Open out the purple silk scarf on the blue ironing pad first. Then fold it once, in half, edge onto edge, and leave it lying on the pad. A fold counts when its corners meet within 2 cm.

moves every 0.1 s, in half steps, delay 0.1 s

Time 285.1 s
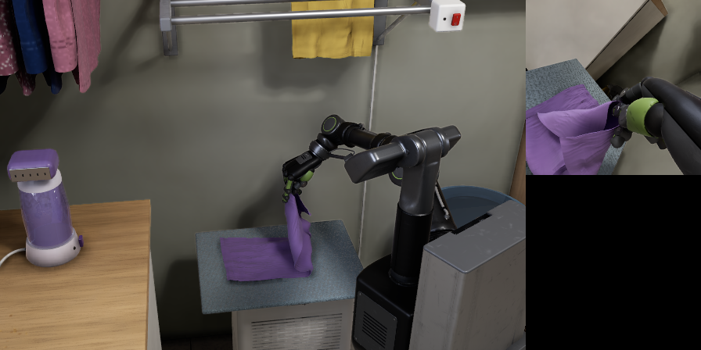C530 R525734630491600497406491467000t520570601i525584613m503534605r488548555l474546551e592685579

R563490478500532496500
R553492476500534496500
R546496475500534496500
R539500474500534496500
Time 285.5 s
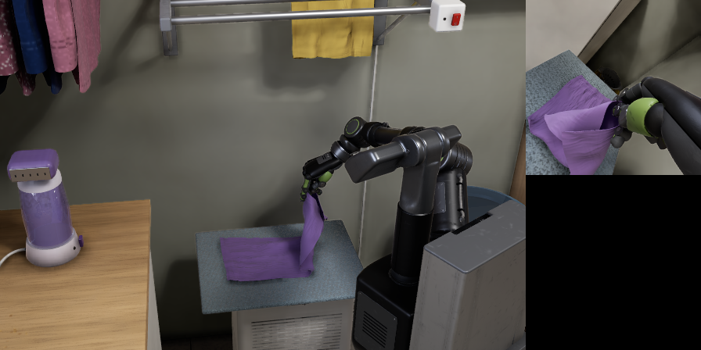C530 R538732627493600499401493489000t520570601i524584613m503534605r488548555l474546551e606673571

R537502475500534496500
R533500476500530496500
R528500479498526496500
R516500486
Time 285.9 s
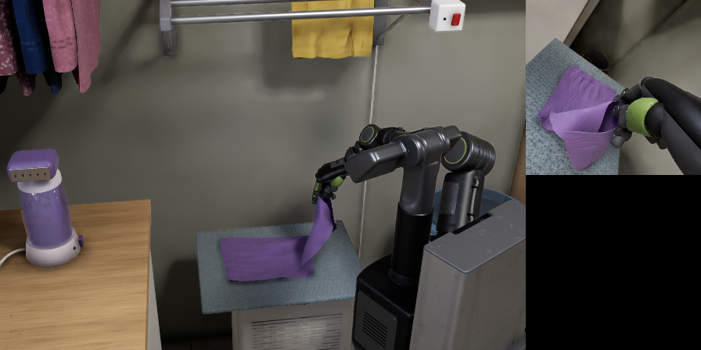C530 R546733622495600501401495512000t520570601i524584613m503534605r488548555l474546551e614666561

R504500494499506498500
hold
hold
R499498498
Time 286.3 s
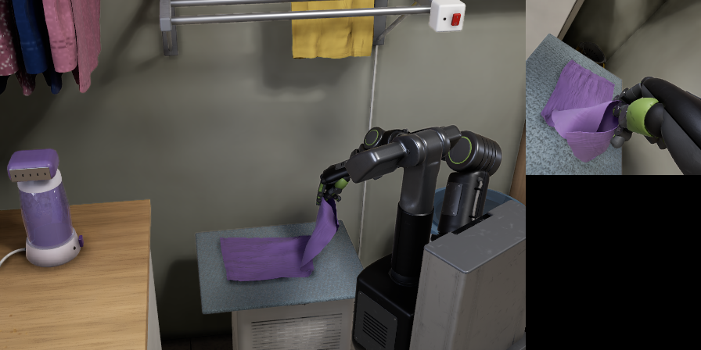C530 R548733621496600501402496519000t520570601i524584613m503534605r488548555l474546551e615664558

hold
hold
hold
hold
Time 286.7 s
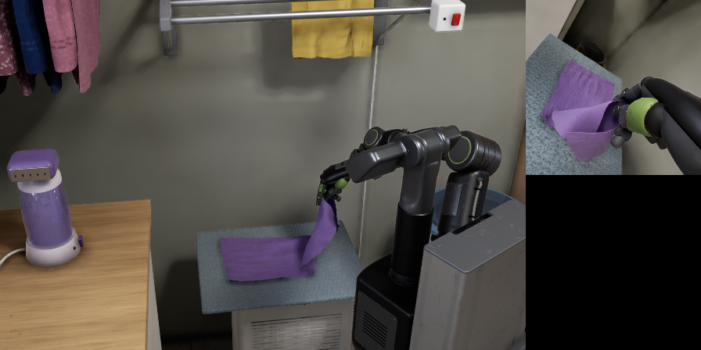C530 R548733621497600501402496519000t520570601i524584613m503534605r488548555l474546551e615664558

hold
R480506505501496502500
R460514509501494502500
R445520514501492502500
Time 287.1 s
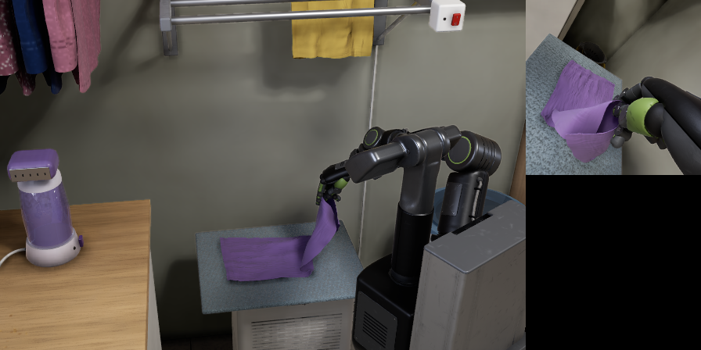C530 R547733621496600501402496518000t520570601i524584613m503534605r488548555l474546551e614665559

R437522515501492502500
R435524516502492504500
R432526515502492504500
R434528514502492504500
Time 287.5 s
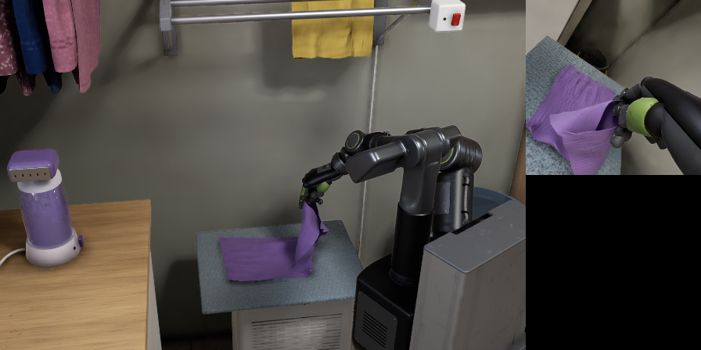C530 R535738624495600500401495513000t520570601i524584613m503534605r488548555l474546551e606669566

R434532510502492504500
R438536508502492504500
R440540503502494504500
R441542500502496504500
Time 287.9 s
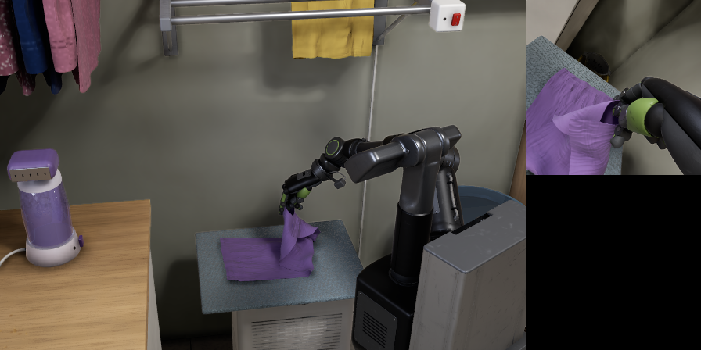C530 R521745627493600501400493507000t520570601i524584613m503534605r488548555l474546551e597675573

R443544499502496504500
R443546499500494504500
R445546499500494504500
R444546497
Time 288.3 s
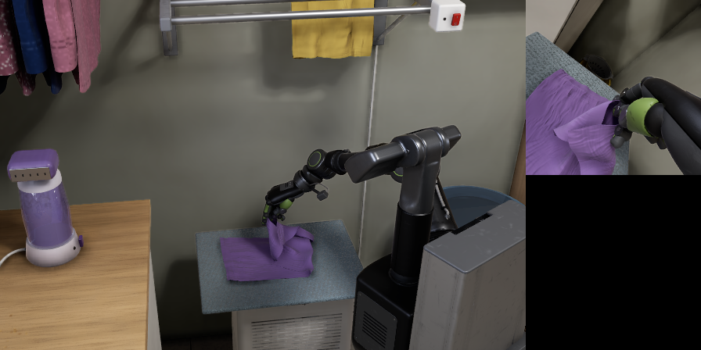C530 R509754627491600500400491503000t520570601i524584613m503534605r488548555l474546551e588683578

R444546497502498504500
R446546496502500505500
R447546495
R454540495500500504500
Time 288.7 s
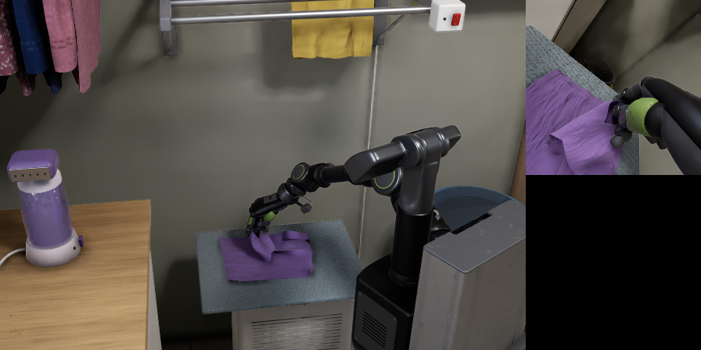C530 R499763627489599500401489501000t520570601i524584613m503534605r488548555l474546551e579693580

R463532495500500504500
R479518496
R493504499
hold
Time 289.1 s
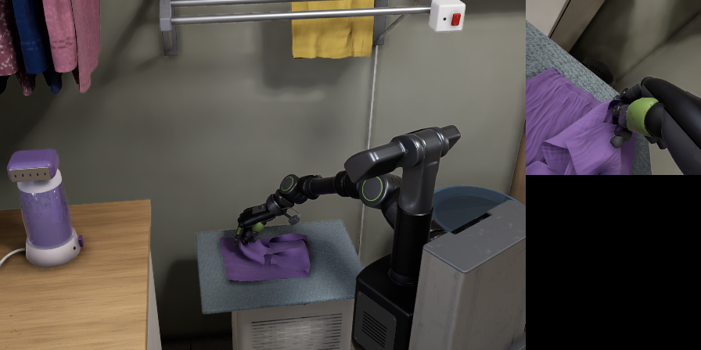C530 R491771626486599500401486501000t520570601i524584613m503534605r488548555l474546551e574701580

hold
hold
R494504496502502499500
R487512495
R481518493500504500500
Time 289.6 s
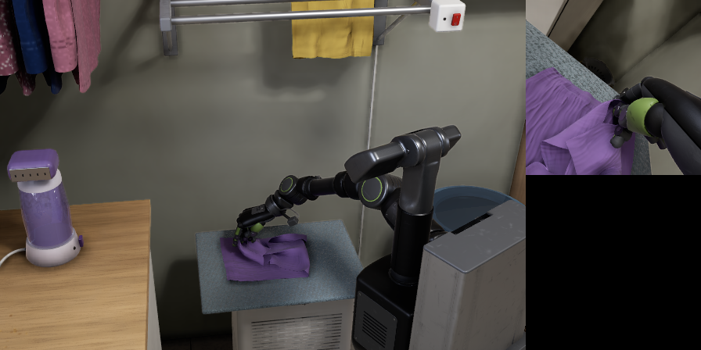C530 R490772626486599501401486502000t520570601i524584613m503534605r488548555l474546551e573701580

R480516496
R481514493500504500500
R483512492502504499500
R491508495
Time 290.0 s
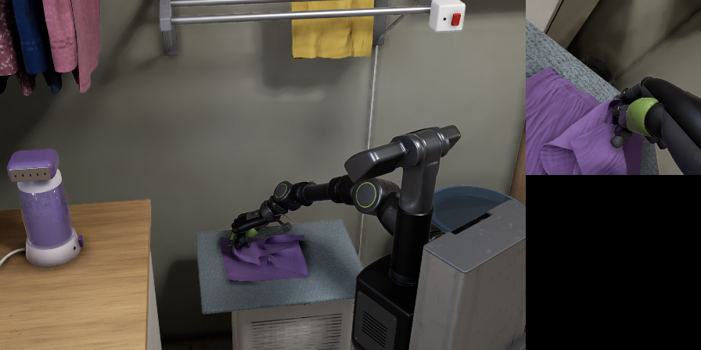C530 R486775625486599501401486504000t520570601i524584613m503534605r488548555l474546551e570704579

hold
hold
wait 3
R499496498t501507494i500490500m501504502r500500501
R497494499t499490504i501492500m504520508r500500503l501499503
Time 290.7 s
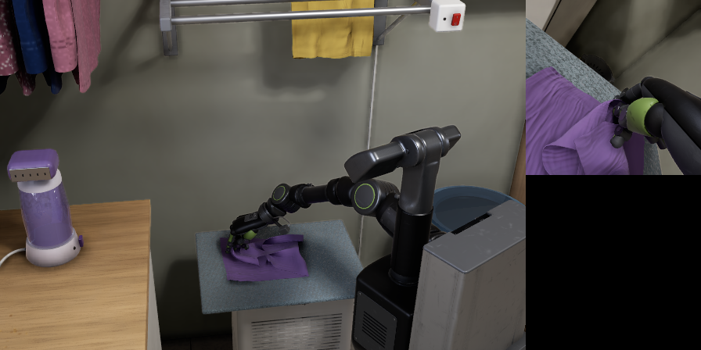C530 R485776625486599501401486505000t520570601i524584613m503534605r488548555l474546551e569705579

R497492497t496466512i501495501m505540512r500498507l500499504
R497494497t495456512i501497500m503541509r500499505l500499506
R497494499t495453511m501536505
R497494499t497464503m499524499r500500503l500499503
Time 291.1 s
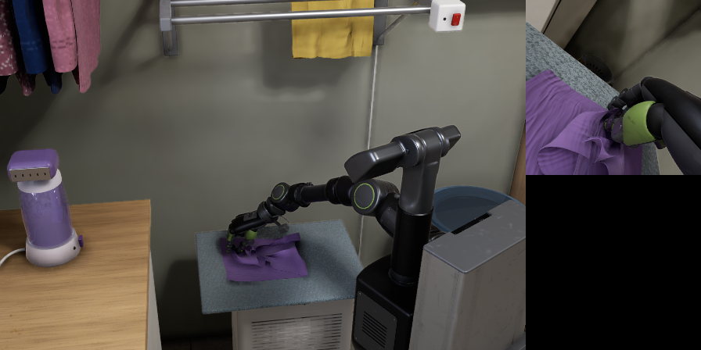C530 R485775625486599501401486505006t519549609i525580614m507562614r488546560l475545555e569704579

R497494499t499485500m500509499
R497492499t500497500m500501501
R497492499
R497488497
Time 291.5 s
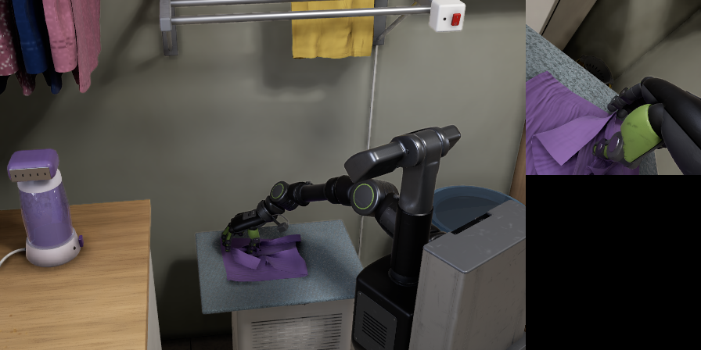C530 R484775625486599501401486505047t516518613i526580613m507582614r488546563l474544558e568704578

R497476497m500499500
R496460495
R499446494
R506442489501504502500
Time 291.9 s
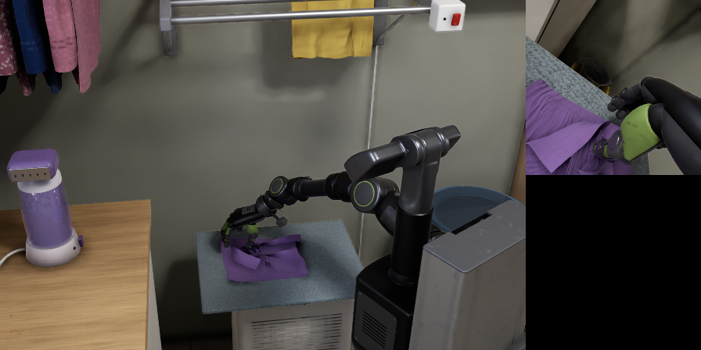C530 R483769625486599501401486505044t516520614i526580613m507580615r488546563l474544558e568702578

R524456480502512510500
R543474468504520518500
R561490455505524522500
R569496445506526524500
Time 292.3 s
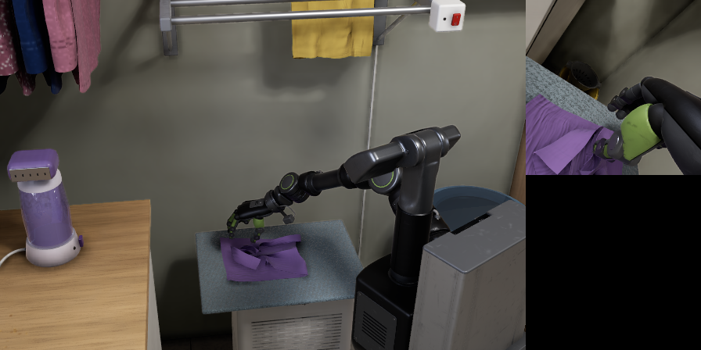C530 R489761621478597505404478514044t516520614i526580613m507580615r488546563l474544558e578690578

R573500439506526524500
R573500439506526524500
R572500441505526522500e629562510
R566500446505524522500
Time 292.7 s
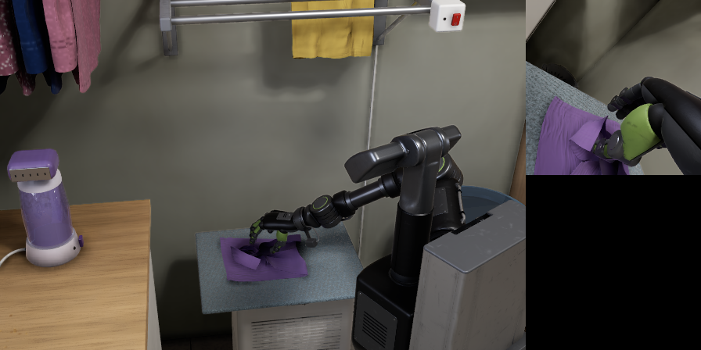C530 R502761611465593514412463529044t516520614i526580613m507580615r488546563l474544558e606690582

R555502456504520518500
R540502467502516514500
R521502479
hold
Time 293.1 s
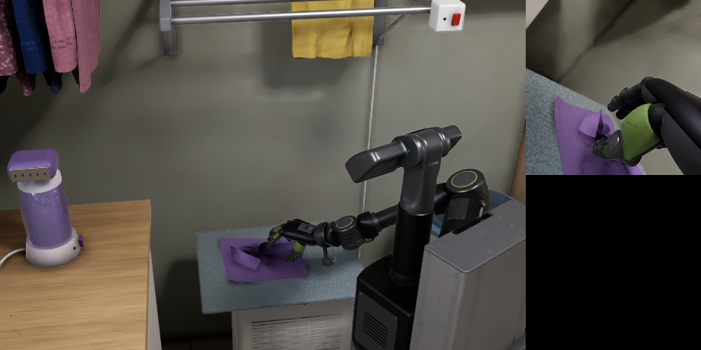C530 R513760602456586524424450540044t516520614i526580613m507580615r488546563l474544558e625702581

R501500497500500500500
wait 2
Ri500501501m500499500
Rt499496501i498506500m499492497
Rt500488501i496513498m499477484
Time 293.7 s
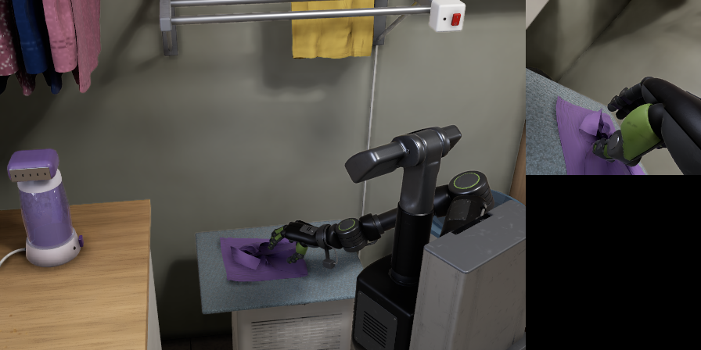C530 R514760601455586524424450541044t516520614i526580613m507580615r488546563l474544558e626703580

Rt500482500i495516496m499471467
Rt500483499i495514496m500481464
Ri495510497m501493476
Rm501499490
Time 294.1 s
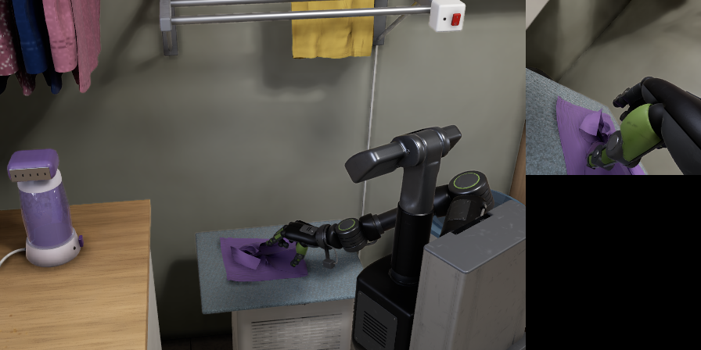C530 R514760601455586524424450541053t516503614i521594611m505551583r488546563l474544558e626703580

Rm500499495
Rm500500497
R496500502497504499500t500504500i499496501
R491502504494512496500t500510500i499491503m500500499
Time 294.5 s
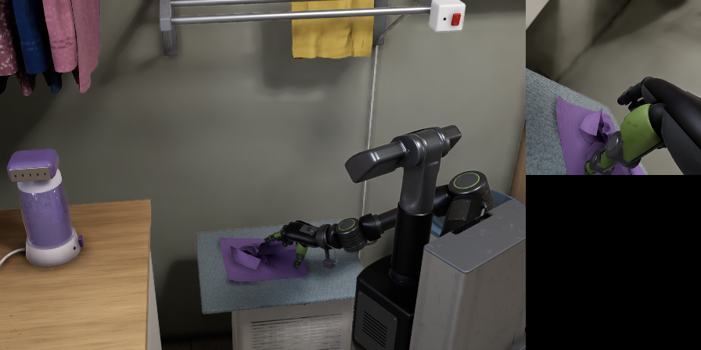C530 R514760601455586524424450541060t516498613i517600609m506550572r488546563l474544558e626703580

R484502509489522494500t500511500i499491503
R479504512486528493500t500510500i500491502
R475506513483532492500t500510500i500489502
R475506513482534490500t500510500
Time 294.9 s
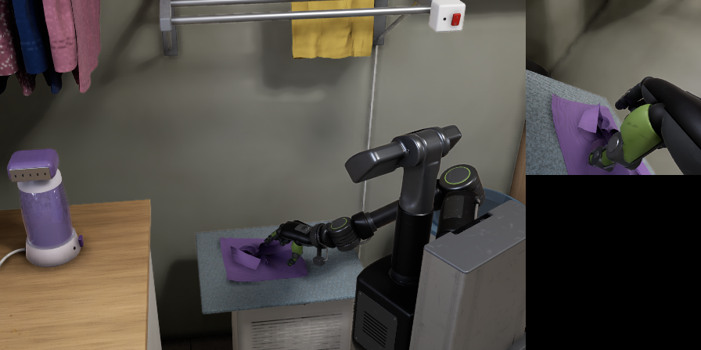C530 R512761603461589523428455554044t516509614i516590612m506550571r488546563l474544558e619699582

R476504515482536490500t500509500i500491501
R476504515482536490500t500507500i500496501e435480503
R476506515482536490500t500498499e437488502
R476506515482534490500t501512497i502485499m500500498r500500499l500500499
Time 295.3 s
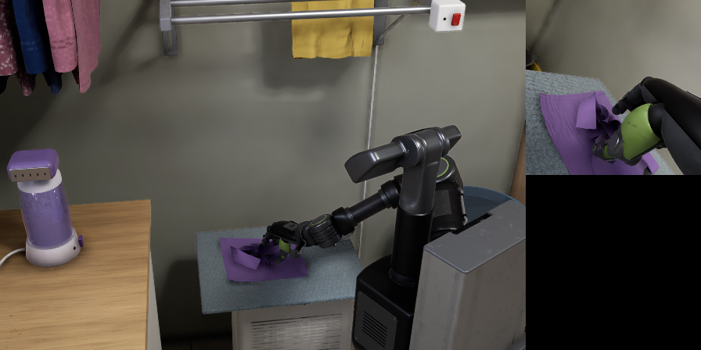C530 R508763606471594520440466572030t516519614i517580613m506550571r488546563l474544558e606694583

R476506515481534491500t500502500i500499500m500501500r500500501l499500500
R474504516481534491500
R476504515483534492500i499509500m500500501r500500501
R476504515483536492500
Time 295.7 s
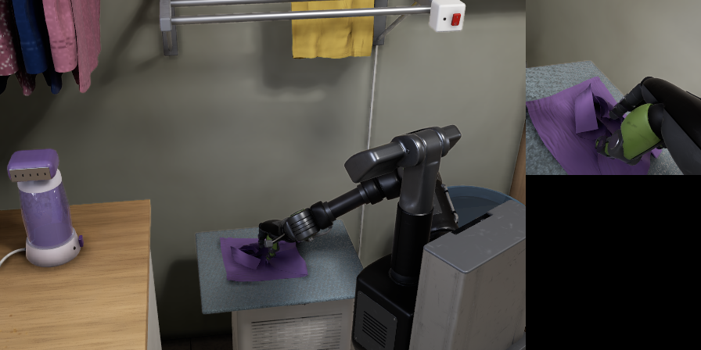C530 R502764610482598511460482590022t516524613i518573613m506550570r488546564l474544558e593692583

R476506515482536490500l501500500
R476506515482534490500
R476506515482534490500
R477506517483534492500
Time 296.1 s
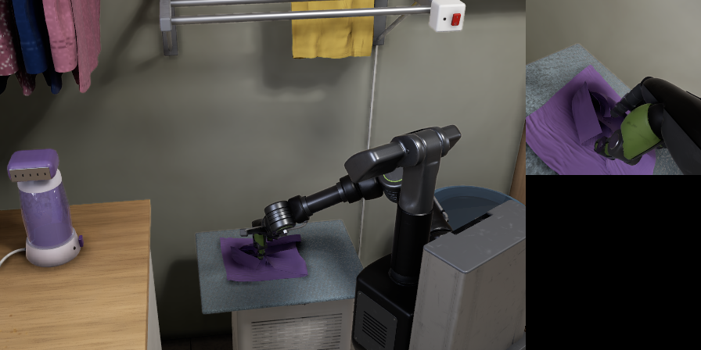C530 R498766613491600502483496599024t516522614i518575613m506550571r488546564l474544558e581694581

R478504514483534492500
R481504515483532492500
R480504513486528493500
R485504511491522495500
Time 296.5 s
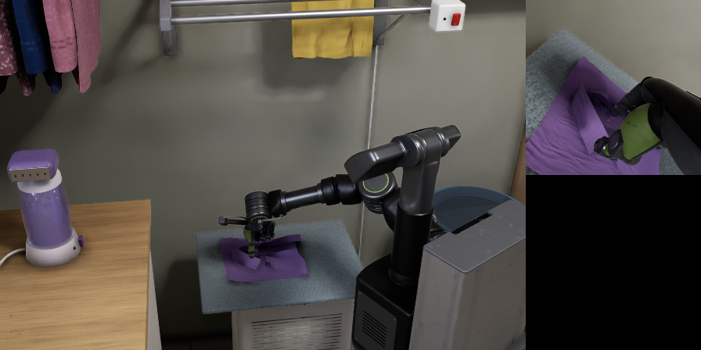C530 R493767616496600491507509599024t516522614i518575613m506550571r488546564l474544558e569700578

R491500504494514496500
hold
R500498500
hold
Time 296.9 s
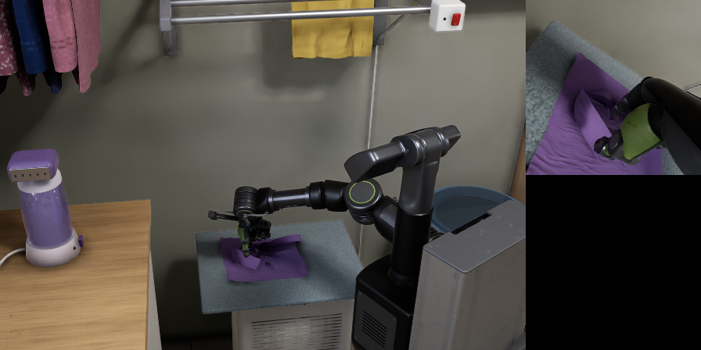C530 R491768617498599486519514597024t516522614i518575613m506550571r488546564l474544558e562704574

hold
R500498500
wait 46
R498508505495500502500
R496518511488500503500
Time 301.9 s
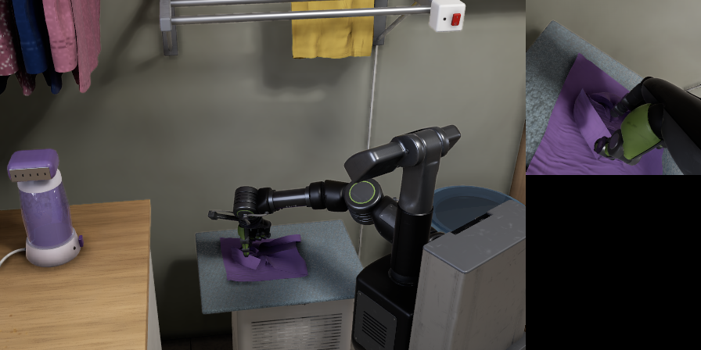C530 R491768617498599486518514597024t516522614i518575613m506550571r488546564l474544558e562704574

R495524509486502504500
R497524503490500502500
R500522500493500503500
R500518500495500502500
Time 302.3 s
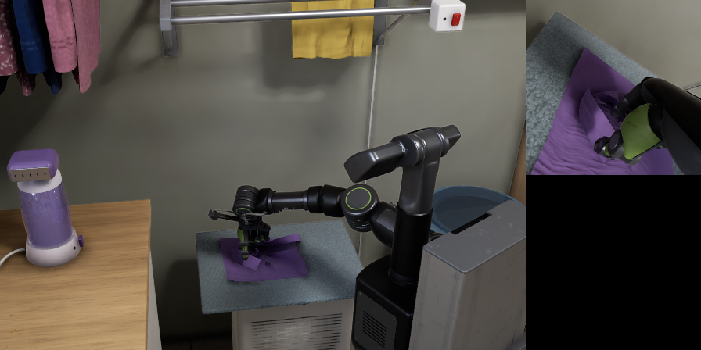C530 R490773619496597478518523596024t516522614i518575613m506550571r488546564l474544558e561709574

R500512496496500502500
R499504487498500501500
R500498485
R500494485
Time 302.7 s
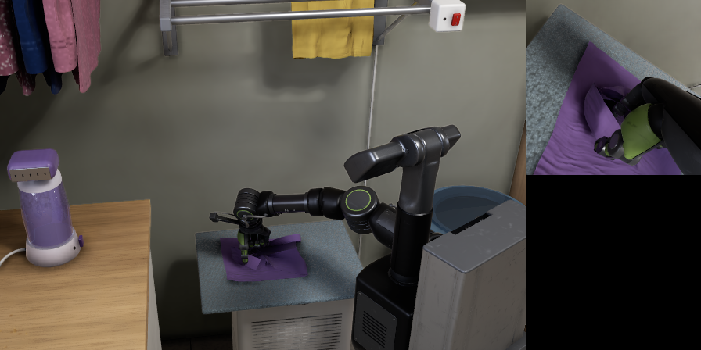C530 R490776618494597475518526595024t516522614i518575613m506550571r488546564l474544558e561710574

R501490487
R501488487
R501488488
R501488488
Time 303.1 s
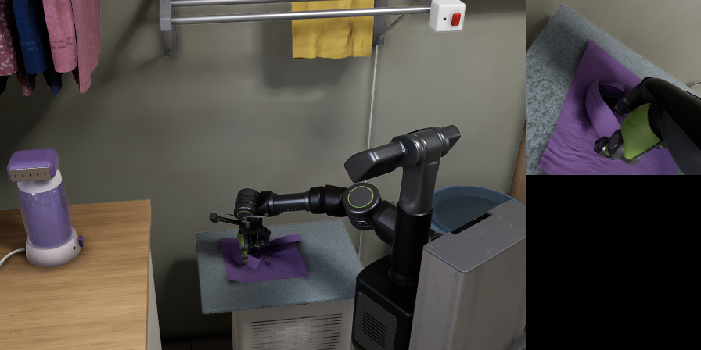C530 R490774615494597475518525595024t516522614i518575613m506550571r488546564l474544558e562708575

hold
hold
hold
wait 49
R502498495502500499500t500506500i500496500
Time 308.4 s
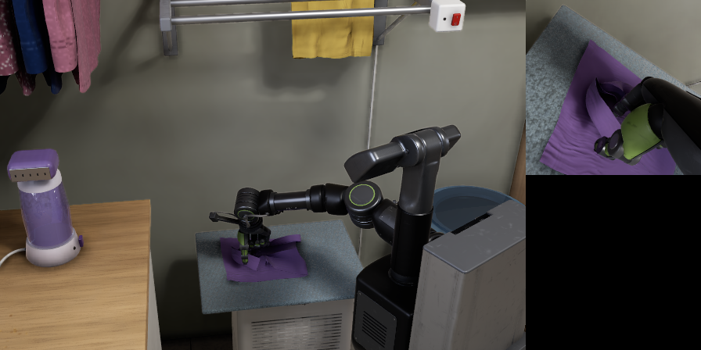C530 R490773614494597475518525595024t516522614i518575613m506550571r488546564l474544558e563707575

R507500490504502498500
R508500490505502498500t500506500
R508500490505502498500t501505499i501495500r500500499
R507500490505502498500t501511497i501489499m500500498r500500498l500500498
